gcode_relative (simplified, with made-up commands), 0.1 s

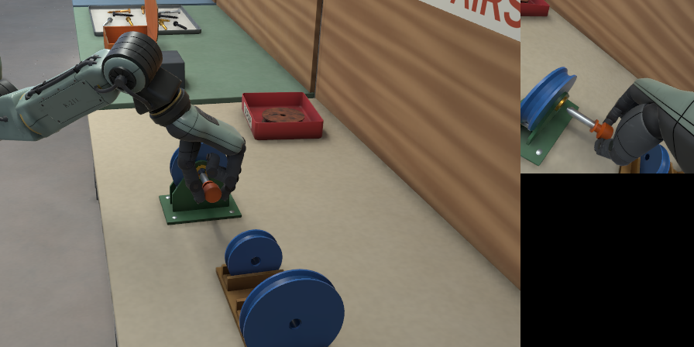R 559 -182 89, 0 0 -100, 98 21 0, 10, tips 20 35 148, 21 76 150, 8 54 76, -14 52 67. Base. Camera 548 -1141 589, 8 90 -43, 100 -7 4

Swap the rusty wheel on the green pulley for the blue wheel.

G91 G1 X-1.2 Y3.6 Z-0.4 A0.5 B0.2 C-1.0 S0.0
